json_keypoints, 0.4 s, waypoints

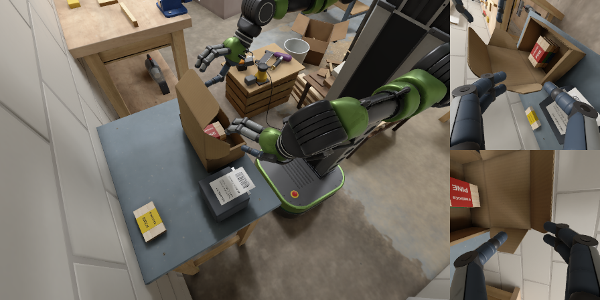R 545 -172 233, 94 20 -27, 26 7 96, 59, tips 0 -38 146, 12 38 147, -12 38 147. L 560 59 199, 34 -78 -53, -33 43 -84, 61, tips 0 40 145, 12 -38 147, -12 -38 147. Base. Camera 753 320 662, -26 -46 -85, -88 48 2
{"right": {"points": [431.7, -196.6, 265.5, 534.2, -175.2, 194.7, 555.0, -169.5, 271.0], "thumb": [0.0, -38.5, 145.9], "index": [11.5, 38.3, 146.7], "middle": [-11.5, 37.8, 146.7]}, "left": {"points": [519.3, 152.2, 263.3, 546.1, 76.6, 165.2, 573.0, 41.5, 233.2], "thumb": [0.0, 40.0, 145.4], "index": [11.5, -38.2, 146.8], "middle": [-11.5, -38.3, 146.8]}, "base": [0.0, 0.0, 0.000]}

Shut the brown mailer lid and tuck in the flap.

{"right": {"points": [495.0, -315.1, 271.5, 570.6, -261.0, 185.5, 604.8, -253.2, 258.9], "thumb": [0.0, -39.4, 146.0], "index": [11.5, 38.5, 146.8], "middle": [-11.5, 38.4, 146.7]}, "left": {"points": [591.3, 157.4, 296.5, 604.7, 81.9, 195.7, 653.9, 55.6, 254.6], "thumb": [0.0, 39.6, 145.3], "index": [11.5, -38.5, 146.8], "middle": [-11.5, -39.1, 146.9]}, "base": [-0.2, 0.0, 0.000]}
